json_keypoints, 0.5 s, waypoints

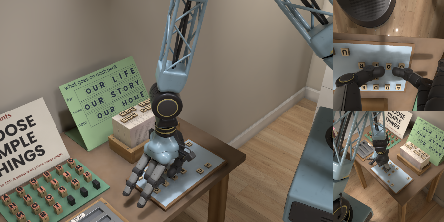R 530 78 815, 0 3 -100, 29 96 3, 17, tips 0 -21 157, 30 124 157, 0 19 160, -30 125 157. Camera 131 787 1608, 40 -73 -56, -88 -47 -2
{"arm": {"points": [530.1, 74.6, 935.3, 524.9, 60.4, 814.8, 535.9, 96.2, 815.9], "thumb": [0.0, -21.4, 157.4], "index": [30.3, 124.5, 157.1], "middle": [0.0, 19.4, 159.9], "ring": [-30.3, 124.8, 156.6]}}

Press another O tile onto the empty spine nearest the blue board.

{"arm": {"points": [530.7, 73.6, 916.0, 527.5, 65.5, 795.5, 535.6, 92.3, 796.8], "thumb": [0.0, -16.4, 157.5], "index": [30.3, 124.2, 157.4], "middle": [0.0, 14.4, 159.9], "ring": [-30.3, 124.4, 157.0]}}
